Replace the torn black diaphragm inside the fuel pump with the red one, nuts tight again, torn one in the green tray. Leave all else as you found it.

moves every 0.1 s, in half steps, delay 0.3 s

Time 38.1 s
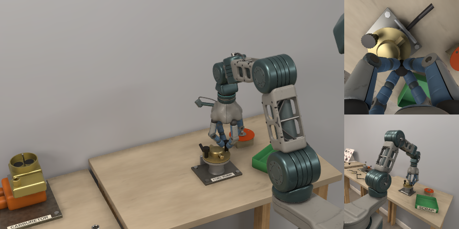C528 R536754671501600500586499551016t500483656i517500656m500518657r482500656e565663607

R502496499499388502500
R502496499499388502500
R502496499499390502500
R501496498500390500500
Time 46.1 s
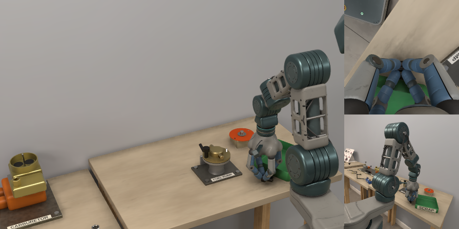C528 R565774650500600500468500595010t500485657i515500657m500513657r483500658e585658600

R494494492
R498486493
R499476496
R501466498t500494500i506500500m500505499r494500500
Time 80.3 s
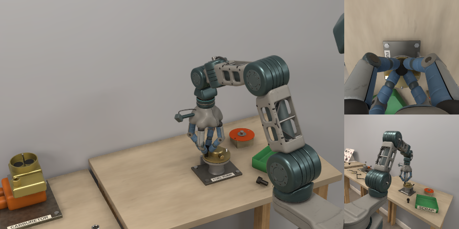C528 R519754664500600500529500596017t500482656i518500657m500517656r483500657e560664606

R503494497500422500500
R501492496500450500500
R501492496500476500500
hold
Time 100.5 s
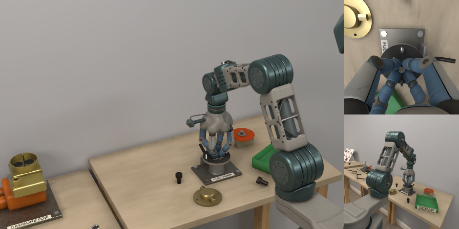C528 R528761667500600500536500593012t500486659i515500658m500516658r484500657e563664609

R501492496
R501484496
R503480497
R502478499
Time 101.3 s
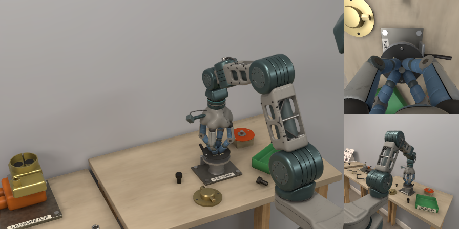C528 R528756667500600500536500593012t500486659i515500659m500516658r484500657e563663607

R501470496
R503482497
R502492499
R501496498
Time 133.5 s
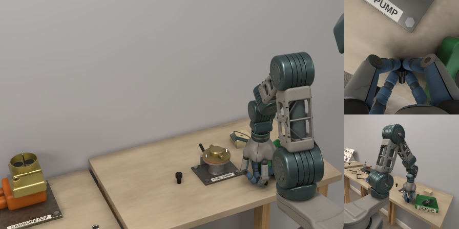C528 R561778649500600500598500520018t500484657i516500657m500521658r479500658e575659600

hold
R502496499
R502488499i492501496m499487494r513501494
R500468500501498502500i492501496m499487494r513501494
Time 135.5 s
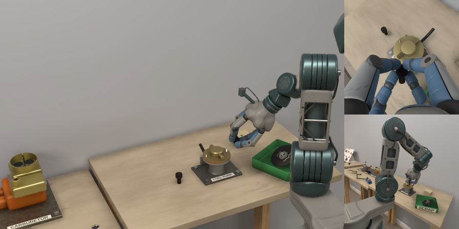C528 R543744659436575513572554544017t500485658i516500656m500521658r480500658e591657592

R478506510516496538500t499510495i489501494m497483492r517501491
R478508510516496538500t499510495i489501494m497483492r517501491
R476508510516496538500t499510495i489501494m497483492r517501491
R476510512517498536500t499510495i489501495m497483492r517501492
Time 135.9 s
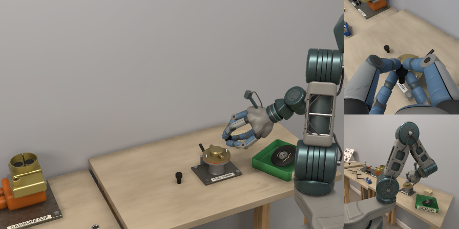C528 R537744662417553516553566554017t500485658i516500657m500521658r480500658e598659606

R476510510515498534500t499510495i489502495m497483492r517502492
R478516504513498527500t499510495i489502495m497482492r517502492
R481524501510500517500t499508496i492502496m497485493r515502493
R484524498505500510500t499507497i494502497m497487494r513501494
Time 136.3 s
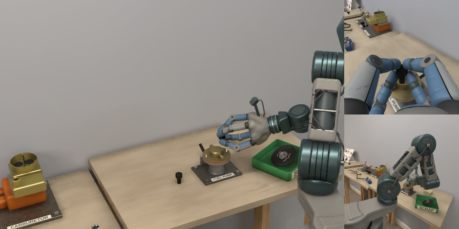C528 R533745666406528519533570563017t500485658i516500657m500521658r480500658e606669625

R487518494t499507497i494502497m497487494r513502494
R486512492t499507497i494502497m497487494r514502493
Rt499507497i494502497m497486494r515502493
Rt499507497i494502497m497486494r515502493
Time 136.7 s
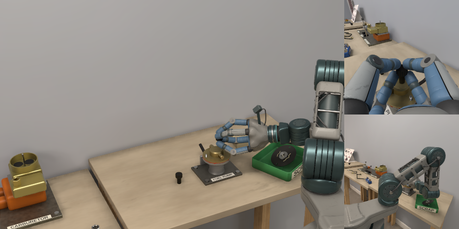C528 R531748667403515519524570567018t500484658i516500657m500521658r480500658e607681638

Ri494502497m497486493r515502493
Rt499507496i494502497m497485493r514502493
Rt499507496i494502497m497485493r514502493
Rt499507497i494502497m497487494r515502493
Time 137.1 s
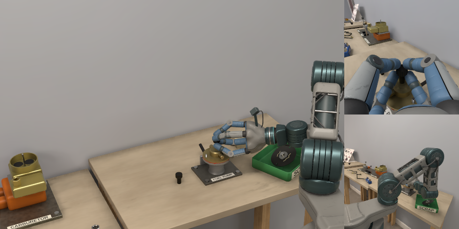C528 R529749667403516519524570567018t500484658i517500657m500521658r480500658e607683639

Rt499507497i494502497m497487494r514502493
Rt499507497i494502497m497486493r514502493
Rt499507497i494502497m497486493r514502493
Rt499507497i494502497m497486493r514502493
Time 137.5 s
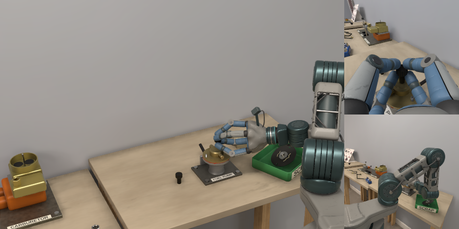C528 R530749667403515519524570567018t500484658i517500657m500521658r480500658e607683639

Rt499507497i494502497m497487494r514502493
Rt499507497i494502497m497487494r514502493
Rt499507497i494502497m497486494r514502493
R499502498t499507497i494502497m497486494r514502493
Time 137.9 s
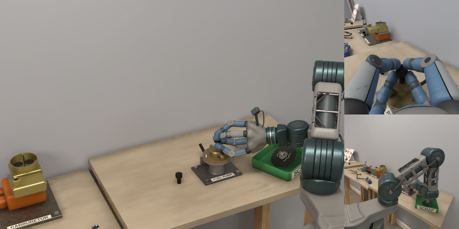C528 R530749667403516519524570567018t500484658i517500657m500521658r480500658e606683639

R499504498t499507497i495502497m497486494r514502493
R499506498t499507497i495502497m497486493r515502493
R499508498t499507497i495502497m497486493r515502493
R499508496t499507497i495502498m497486493r515502493
R499508496t499507497i495502498m496487494r514502493
Rt499507497i495502498m496487494r514502493
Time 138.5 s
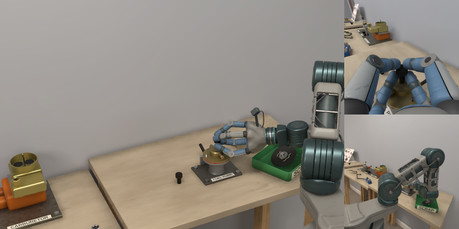C528 R530750667403516519524570567018t500484658i517500657m500521658r480500658e606683639

Rt499507497i494502498m496487494r515502493
R499502498t499507497i494502498m496486494r515502493
Rt499507497i495502498m496486494r515502493
Rt499507497i495502497m496486493r515502493
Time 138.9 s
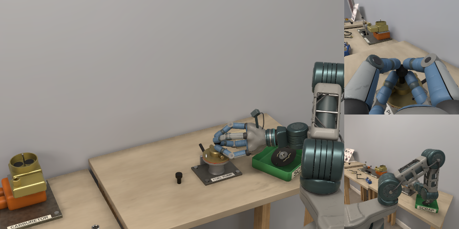C528 R530751667403515519524570567018t500484658i517500657m500521658r480500658e607684640

Rt499507497i495502497m496485493r515502493
Rt499505498i496501498m497489495r511501495
Rt500502499i499501499m499496498r504501498
Rt500499500i501500500m500501500r499500500
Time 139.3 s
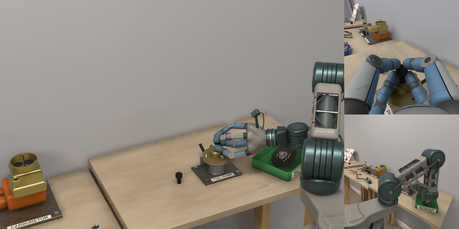C528 R530751667403515519524570567018t500484658i517500657m500521658r480500658e607684640

Rt500497500i503500500m500503500r497500500
Rt500495500i505500501m500505500r495500500
Rt500488499i511500500m500510499r491500499
Ri509500500m500505499r493500499
Rt500495499i505500500m500501500r499500500
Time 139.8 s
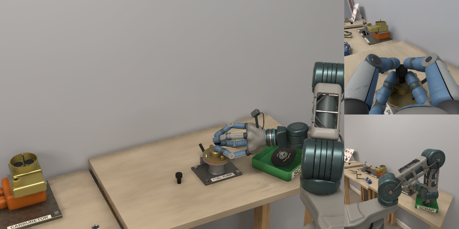C528 R530751667403515519524570567023t500482658i519500657m500523658r477500658e607684640

Ri501500500
hold
hold
hold
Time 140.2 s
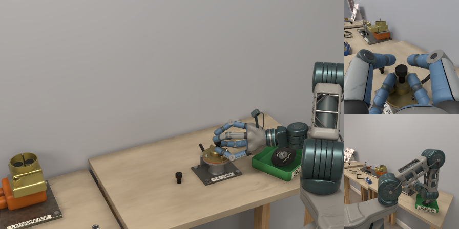C528 R530751667403516519524570567038t500472657i528500657m500528657r472500657e607684640

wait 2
R501500496
R507498496
R514496494
R523492492
R527488493501500498500
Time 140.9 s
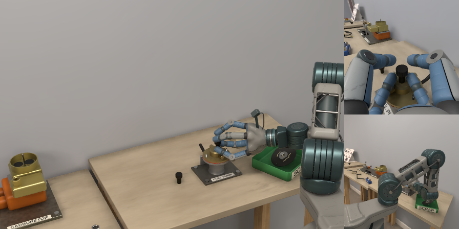C528 R530751666403516519524570567036t500472657i527500657m500527658r473500658e607684640

R523474494500500494500
R514460494499500489500
R504452495505498483500
R499452496515494477500t500496501i504500501m500504500r495500500
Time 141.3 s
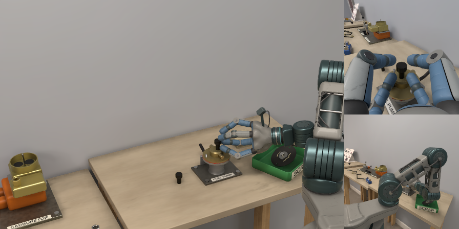C528 R535749666403517519525570567036t500472657i527500657m500527658r473500658e611682638

R492464498530488467500
R490476497546482457500t500497500i504500500
R490486499554474451500
R490490499556466449500
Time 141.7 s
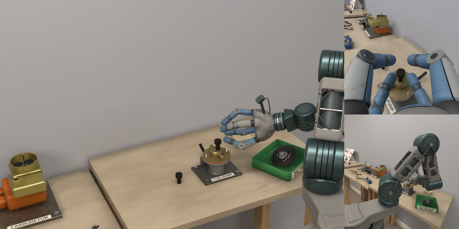C528 R537739665406529518533561572040t500471658i529500658m500529658r471500658e607669624

R490492499555460451500
R488494499554458451500
R488494499551454452500
R488494499547448451500
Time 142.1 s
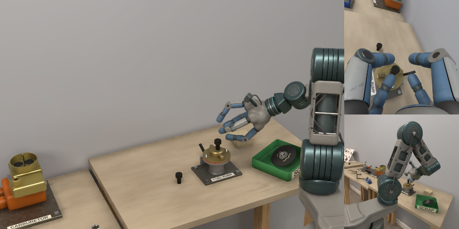C528 R535737666417553516529517594044t500469657i532500657m500531658r468500658e597659607

R488496499543444452500
R489498501543438452500
R490502499540430453500
R490506499538422453500
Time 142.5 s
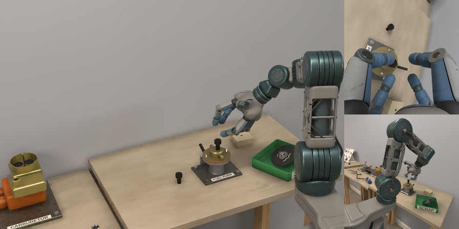C528 R534736666434574512492477597044t500469657i532500657m500531658r468500658e590657597

R492508500535416456500
R492508498531410457500
R496510499525406457500
R498510501518406459500
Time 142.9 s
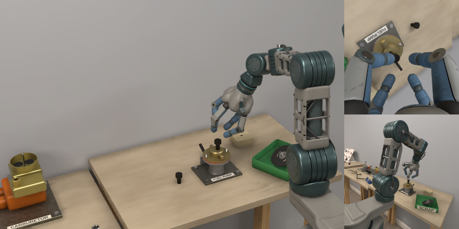C528 R531737666458590508436464568044t500469657i532500657m500531658r468500658e584657597

R501510502511408462500
R502510501506414466500
R493510496503434474500
R491508493501456482500
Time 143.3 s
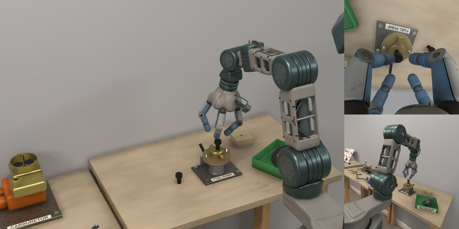C528 R529739667483599502402483506044t500469657i532500657m500531658r468500658e578659601

R497504495501478490500
hold
hold
hold
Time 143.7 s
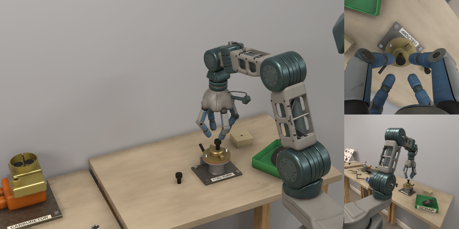C528 R528741666500600500407499464044t500469657i532500657m500531658r468500658e571661605

hold
hold
R505502497
hold
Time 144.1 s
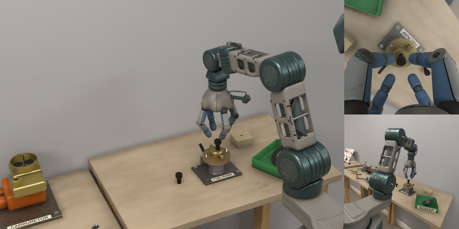C528 R529741667500600500407500463044t500469657i532500657m500531658r468500658e570661605

hold
R502500499
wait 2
R501508496
R501518496
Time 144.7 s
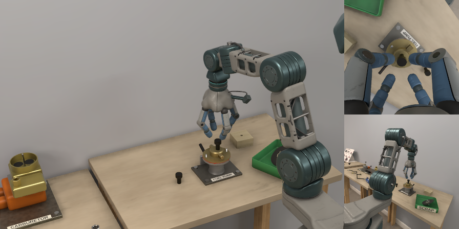C528 R529741667500600500407500463044t500469657i532500657m500531658r468500658e570661605

R499528496
R499532496
R501532496
R501528496
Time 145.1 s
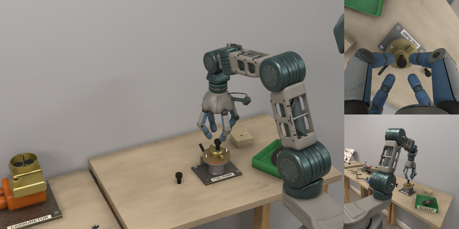C528 R529743667500600500407500463044t500469657i532500657m500531658r468500658e570661606

R501518498
R501510496
hold
R503502497
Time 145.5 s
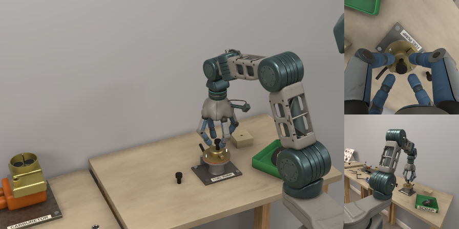C528 R529749667500600500407500463044t500469657i532500657m500531658r468500658e569662607

hold
Rt500505500i495500500m500494500r506500500
hold
Rt500505500m500494500r506500500
Rt500505500i495500500m500494500r506500500
Rt500505500i495500500m500494500r506500500
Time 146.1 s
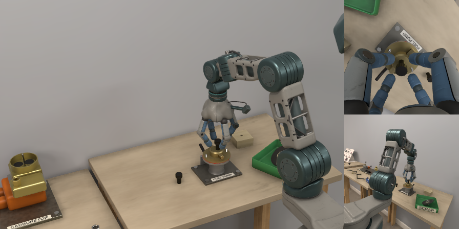C528 R529750667500600500407500463042t500470657i531500657m500530658r469500658e569662607

Rt500505500i495500500m500494500r506500500
Rt500505500i495500500m500494500r506500500
Rt500505500i495500500m500494500r506500500
Rt500500499i495500500m500499499r501500499
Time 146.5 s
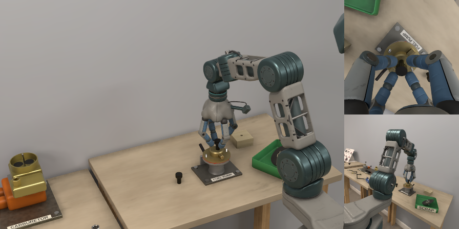C528 R529750667500600500407500463027t500477657i525500657m500523658r477500658e569662607

Rt500501500i499500500m500497499r503500499
Rt500505498i495500497m500492496r508500496
Rt500508497i491500496m500488495r513500495
Rt500507497i493500496m500490495r510500495
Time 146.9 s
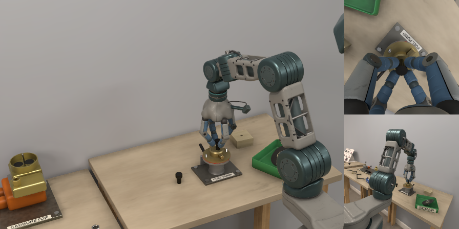C528 R529750667500600500407500463021t500480658i520500658m500520659r480500659e569662607

Rm500490496r509500496
hold
hold
hold
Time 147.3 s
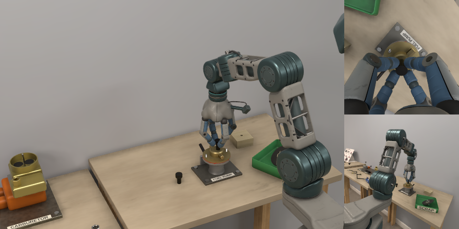C528 R529750667500600500407500463019t500481658i520500657m500519658r481500658e569662607

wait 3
R501496498500498500500
R502492499500494500500
R506490500500476500500
R512490501500452500500
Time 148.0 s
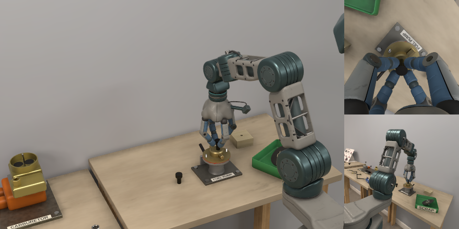C528 R529750667500600500407500463019t500481658i520500657m500519658r481500658e569662607

R519492505500424500500
R523496509500404500500t500507497i492500497m500489495r511500495
R524500511499396502500i491500496m500487494r512500495
R524502511499396502500t500508497i490500496
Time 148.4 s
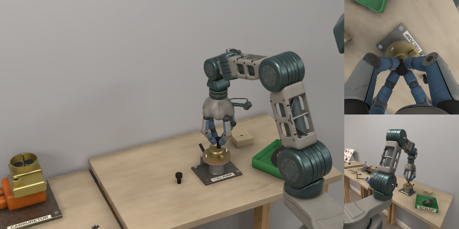C528 R530748667500600500415500447019t500481658i520500657m500519658r481500658e570662608

R521508508500410500500
R515512504502432501500
R508516500502460501500t500508496r512500494
R505514497500482500500
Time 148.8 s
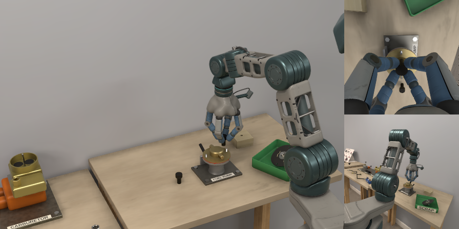C528 R534747670500600500471500404019t500481658i520500657m500518658r482500658e575662610

R503508497
hold
hold
R501502496
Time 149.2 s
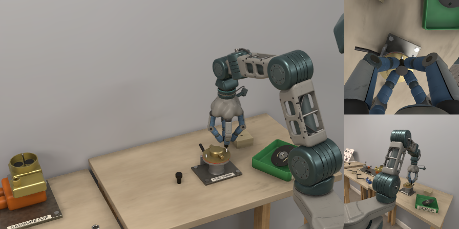C528 R536750671500600500504500400019t500481658i520500657m500518658r482500658e577663611

R501504498
R501508496
R501510496
R501512496
R501514496
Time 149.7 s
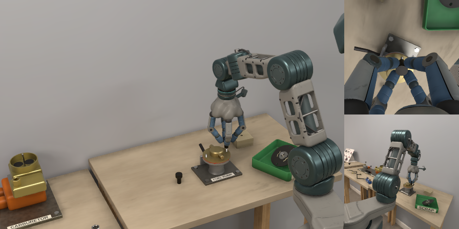C528 R536751671500600500504500400019t500481657i520500657m500518658r482500658e576663612

R503512497
R503508497
R501504496t500505498i493500497m500490496r508500496
Rt500506498m500490495r509500496
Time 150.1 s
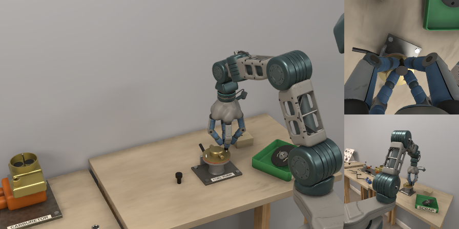C528 R536753671500600500504500400019t500481657i520500657m500518658r482500658e576663612

Rt500507497i492500496m500489494r510500495
Ri491500496m500488494r511500495
Rt500508496i490500495m500487494r512500494
R501504498500502500500t500515492i479500489m500476487r523500487
R501504498500510500500t500525485i465500476m500462474r537500474
R501502496500528500500t500531479i457500466m500454463r545500464
R501502498500548500500m500455462
R501502498500572500500r544500464
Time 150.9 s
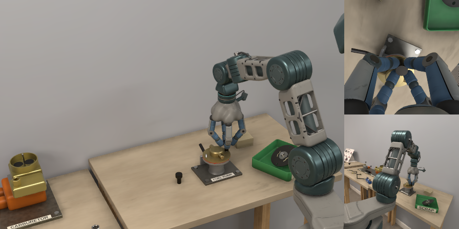C528 R536754671500600500504500400018t500481657i519500657m500518658r482500658e576664612

R501500498500596500500
R501500498500610500500
R501500498501614498500
R501500498501614498500
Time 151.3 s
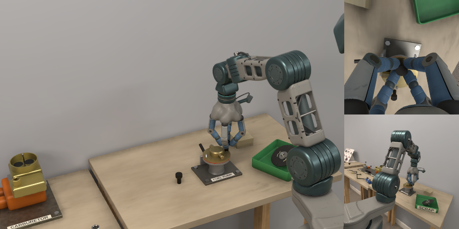C528 R536754671500600500471500404017t500482657i518500657m500517657r483500657e575663612

R501500498500616500500
R501500498502616501500
R501500498501614498500
R501498498501614498500
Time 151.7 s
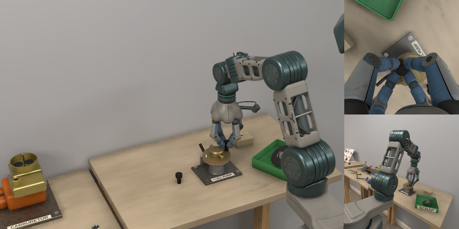C528 R536754671500600500411500455017t500482657i519500657m500517657r483500657e572663611

R502498499500614500500
R503498497500616500500
R501498496500616500500
R501498496500614500500
